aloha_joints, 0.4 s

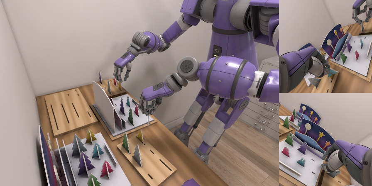R joints 30 42 -26 120 27 -72 30, 461 -185 945, 8 3 -100, 98 19 8, 12, tips 15 33 125, 23 60 126, 6 60 125, -10 41 66. L joints 69 54 -77 120 31 -56 53, 454 120 946, 9 -4 -100, -92 39 -9, 0, tips 15 -40 124, 24 -52 125, 6 -54 124, -10 -41 57. Torso joints 508. Base. Camera 697 573 1337, -35 -78 -52, -92 39 3
[1.200, 0.944, -1.351, 2.096, 0.538, -0.981, 0.930, 0.00, 0.015, -0.040, 0.124, 0.024, -0.052, 0.125, 0.006, -0.054, 0.124, -0.010, -0.041, 0.057, 0.532, 0.728, -0.461, 2.093, 0.473, -1.258, 0.526, 0.13, 0.015, 0.033, 0.125, 0.023, 0.060, 0.126, 0.006, 0.060, 0.125, -0.010, 0.041, 0.066, 0.508, 0.000, 0.000, 0.000]

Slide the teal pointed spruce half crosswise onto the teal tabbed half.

[1.295, 0.799, -1.400, 2.007, 0.731, -0.891, 0.643, 0.00, 0.017, -0.053, 0.119, 0.022, -0.046, 0.122, 0.006, -0.048, 0.122, -0.010, -0.042, 0.057, 0.330, 0.937, -0.303, 2.028, 0.625, -1.003, 0.445, 0.13, 0.015, 0.033, 0.125, 0.023, 0.060, 0.126, 0.006, 0.060, 0.125, -0.010, 0.041, 0.066, 0.508, 0.000, 0.000, 0.000]
